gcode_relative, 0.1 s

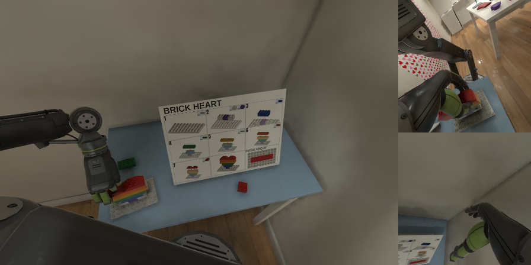R 585 -109 551, -1 0 -100, 100 0 -1, 96, tips 15 -12 123, 21 106 124, 4 106 125, -13 107 122, -28 104 102. L 195 331 123, -7 8 -99, 81 59 -1, 27, tips 15 -25 124, 23 -67 125, 6 -68 125, -10 -43 56, -22 -42 51. Base. Camera 94 21 652, 58 15 -80, 25 -97 0

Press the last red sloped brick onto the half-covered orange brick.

T2 G91 G1 X0.3 Y-0.8 Z-1.2 A0.0 B0.0 C0.0 S12.6
